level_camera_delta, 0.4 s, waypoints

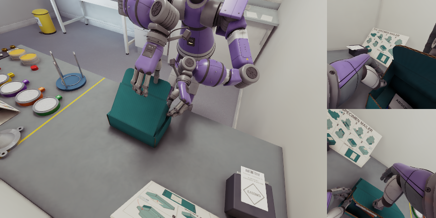R -20 342 415, 0 100 0, -45 0 -89, 65, tips 15 7 124, 21 87 125, 4 87 125, -13 88 122. L 53 463 407, -62 64 -45, -51 11 85, 4, tips 16 -37 125, 21 -59 127, 4 -53 124, -12 -48 121. Base. Camera 1378, 6 74 67, 100 -8 0

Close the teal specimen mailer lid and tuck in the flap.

R500500500500500500501t501500500i500500500m500500500r500500500 L500501500500500500525t499512500i500488499m500485501r500482500 B500500500
